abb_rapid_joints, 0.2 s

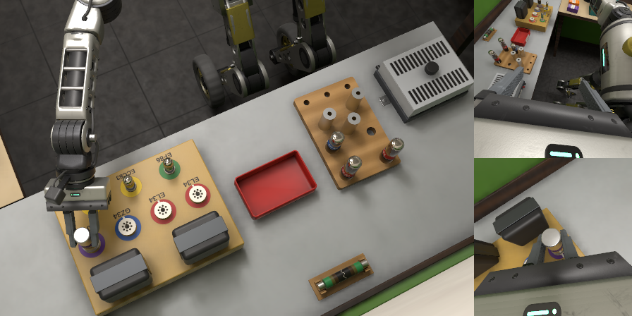R joints 90 70 -96 45 -82 37 -6, 567 -694 928, 70 -28 -65, -37 -93 0, 30. L joints 62 61 -3 131 -49 89 -6, 258 157 1147, 13 -80 -59, -99 -10 -8, 110. Torso joints 331. Base. Camera 857 -545 1989, -29 17 -94, 41 91 4
T_ROB_R: MoveAbsJ [90.1,70.3,-95.5,45.4,-81.9,37.2,-5.6], vmax, fine, tool0;
T_ROB_R: g_MoveTo 29.6;
T_ROB_L: MoveAbsJ [61.8,60.9,-3.1,131.2,-49.0,89.0,-6.4], vmax, fine, tool0;
T_ROB_L: g_MoveTo 110.0;
Set_torso [330.8];
Set_base [0.0,0.0,0.0];

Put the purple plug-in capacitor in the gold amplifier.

T_ROB_R: MoveAbsJ [86.3,69.2,-94.9,43.3,-78.9,34.5,-7.7], vmax, fine, tool0;
T_ROB_R: g_MoveTo 0.0;
T_ROB_L: MoveAbsJ [62.4,60.5,-4.0,131.0,-49.4,89.0,-6.2], vmax, fine, tool0;
Set_base [-0.1,0.0,0.0];
